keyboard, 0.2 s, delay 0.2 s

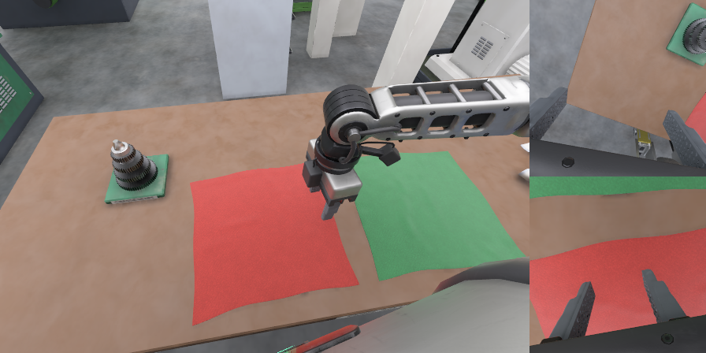R 112 416 264, 1 100 0, 23 0 -97, 55. L -462 180 187, 0 100 0, 95 0 32, 110. Base. Head -19 52. Camera 1331, 0 79 61, 100 0 0

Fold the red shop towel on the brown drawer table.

-
